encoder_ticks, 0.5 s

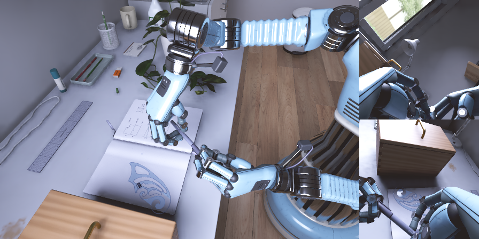R joints 80 60 -30 88 72 -98 37, 648 -197 869, -45 10 -89, 89 8 -45, 5, tips 16 75 126, 26 96 127, 6 96 127, -10 64 58, -22 63 51. L joints 30 -2 -16 107 28 -16 54, 625 -109 868, 18 -98 2, -93 -18 -31, 0, tips 16 -85 124, 26 -93 128, 6 -94 128, -9 -63 65, -21 -61 57. Torso joints 189. Camera 821 144 1317, -32 -61 -73, -87 50 -4
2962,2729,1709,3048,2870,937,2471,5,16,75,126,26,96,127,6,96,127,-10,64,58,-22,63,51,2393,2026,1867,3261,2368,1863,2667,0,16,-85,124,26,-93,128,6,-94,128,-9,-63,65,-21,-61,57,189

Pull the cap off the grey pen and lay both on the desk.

2940,2755,1723,3039,2880,948,2437,0,17,89,120,24,88,124,6,89,124,-10,65,58,-21,63,51,2395,2055,1863,3273,2344,1864,2718,0,15,-85,124,25,-91,128,7,-92,127,-10,-63,64,-20,-61,57,189
